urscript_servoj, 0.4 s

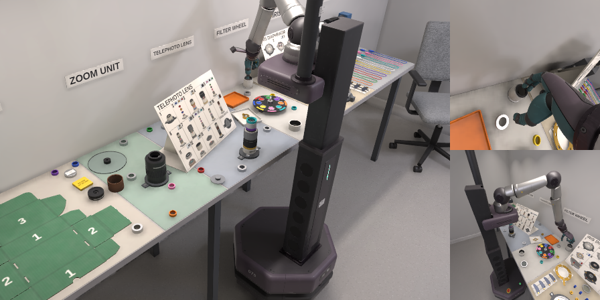R joints 32 73 6 86 50 -21 -35, 556 -293 99, 0 1 -100, 64 -77 -1, 63, tips 15 8 124, 24 86 125, 6 86 125, -10 40 66, -21 39 60. Torso joints 912. Base. Camera -777 1353 1056, 55 -61 -57, -73 -68 3
servoj([0.5628, 1.2688, 0.1045, 1.4931, 0.8752, -0.3713, -0.6194])
rq_move(87)
set_thumb([0.015, 0.008, 0.124])
set_index([0.024, 0.086, 0.125])
set_middle([0.006, 0.086, 0.125])
set_ring([-0.010, 0.040, 0.066])
set_little([-0.021, 0.039, 0.060])
set_torso([0.912])
set_base([0.000, 0.000, 0.0000])

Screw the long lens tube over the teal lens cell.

servoj([0.5540, 1.3632, 0.0375, 1.3053, 0.9750, -0.2686, -0.7118])
rq_move(86)
set_torso([0.911])
